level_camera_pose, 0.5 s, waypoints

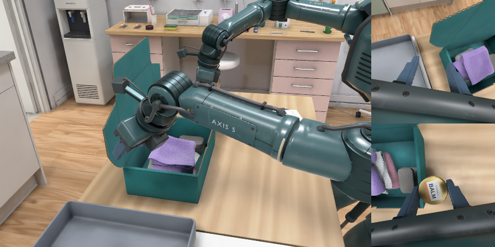R 22 469 971, -26 96 1, 5 0 100, 52. L -129 389 587, -47 77 43, 68 1 74, 54. Base. Camera 1411, -2 50 87, 100 3 0
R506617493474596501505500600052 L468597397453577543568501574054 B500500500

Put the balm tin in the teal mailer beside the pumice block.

R484619476473596501505500600044
